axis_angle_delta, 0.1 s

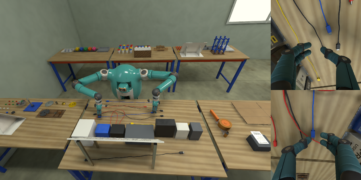R 409 -240 935, 4 -14 -99, 98 20 1, 23, tips 0 -20 146, 12 20 146, -12 19 147. L 389 346 973, 4 4 -100, -93 36 -2, 24, tips 0 21 145, 12 -20 147, -12 -20 147. Base. Camera 1285 230 1966, -78 -7 -63, -6 100 -4

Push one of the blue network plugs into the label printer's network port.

right position: -0.6 -1.2 -1.6; rotation: -0.14 -0.11 -0.98 3.2; gripper: 2.3; thumb: 0.0 0.0 0.0; index: 0.0 0.0 0.0; middle: 0.0 0.0 0.0
left position: -0.5 2.3 0.1; rotation: 0.03 -0.04 1.00 5.5; gripper: 2.5; thumb: 0.0 0.0 0.0; index: 0.0 0.0 0.0; middle: 0.0 0.0 0.0
base: 0.0 0.0 0.0
